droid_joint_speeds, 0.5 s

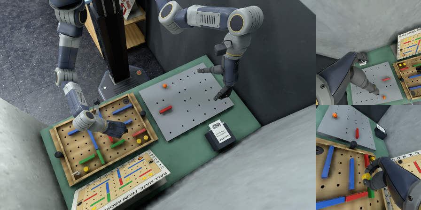R joints 47 44 -47 72 63 -84 -58, 542 -258 93, 0 0 -100, 52 86 0, 16, tips 15 32 124, 23 63 125, 6 62 125, -10 43 56, -22 42 51. L joints -16 107 45 26 -44 -105 14, 648 96 464, -30 -29 -91, -93 -13 34, 96, tips 15 12 123, 21 -106 124, 4 -106 125, -13 -107 122, -28 -104 102. Torso joints 620. Base. Camera 808 -269 1035, -29 26 -92, 50 86 8

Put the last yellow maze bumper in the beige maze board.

[0.02, 0.01, -0.04, -0.16, 0.04, 0.09, -0.15, 0.99, 0.000, 0.000, 0.000, 0.000, 0.000, 0.000, 0.000, 0.000, 0.000, 0.000, 0.000, 0.000, 0.000, 0.000, 0.000, 0.00, 0.00, 0.00, 0.00, 0.00, 0.00, 0.00, 0.00, 0.000, 0.000, 0.000, 0.000, 0.000, 0.000, 0.000, 0.000, 0.000, 0.000, 0.000, 0.000, 0.000, 0.000, 0.000, 0.000, 0.000, 0.000, 0.000]
